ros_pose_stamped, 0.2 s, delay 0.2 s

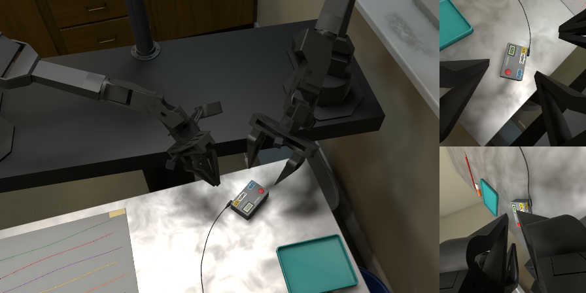R 346 123 90, 58 47 -66, -50 -44 -75, 13. L 345 233 87, 42 -48 -77, -75 -66 0, 66. Camera 808 79 861, -58 7 -81, 17 98 -3
right_pose: {position: {x: 0.3462, y: 0.1235, z: 0.0902}, orientation: {x: -0.828, y: 0.382, z: -0.183, w: 0.367}}
right_gripper: {position: 0.0130}
left_pose: {position: {x: 0.3449, y: 0.2326, z: 0.0867}, orientation: {x: 0.855, y: -0.390, z: 0.312, w: 0.140}}
left_gripper: {position: 0.0660}

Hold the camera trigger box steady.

right_pose: {position: {x: 0.3439, y: 0.1258, z: 0.0679}, orientation: {x: -0.829, y: 0.379, z: -0.181, w: 0.369}}
left_pose: {position: {x: 0.3525, y: 0.2163, z: 0.0402}, orientation: {x: 0.871, y: -0.399, z: 0.262, w: 0.120}}
